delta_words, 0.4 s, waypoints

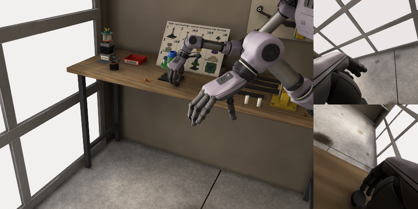R 132 622 1551, -3 100 2, -66 0 -75, 24, tips 15 27 124, 22 66 125, 5 65 125, -11 40 66, -27 38 55. L 170 390 727, 0 100 0, 99 0 11, 96, tips 15 12 123, 26 -105 124, 5 -106 125, -16 -106 122, -40 -102 103. Base. Camera 644, 2 44 90, 100 -4 0

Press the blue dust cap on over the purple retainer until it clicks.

R right 4 down 3 near 2 tipnear 1 tipright 2 close 8t501506499i500496499m500497499r500500498l500500503 L right 1 near 1 tipaway 0 B500500500
